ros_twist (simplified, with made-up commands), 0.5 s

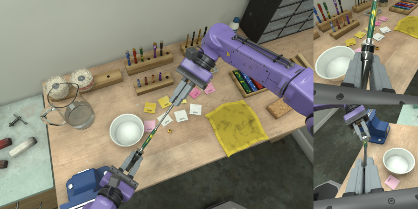R 591 -301 274, 24 82 -52, 96 -28 0, 7. L 644 -113 158, -2 -92 -39, -96 12 -24, 19. Camera 514 -24 818, 20 -40 -89, -91 -42 -2

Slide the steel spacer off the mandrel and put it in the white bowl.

right_twist: {linear: {x: 0.072, y: -0.035, z: 0.007}, angular: {x: -0.11, y: 0.05, z: -0.12}}
right_gripper: {position: 0.000}
left_twist: {linear: {x: 0.004, y: 0.006, z: 0.003}, angular: {x: -0.11, y: 0.00, z: 0.18}}
left_gripper: {position: 0.000}
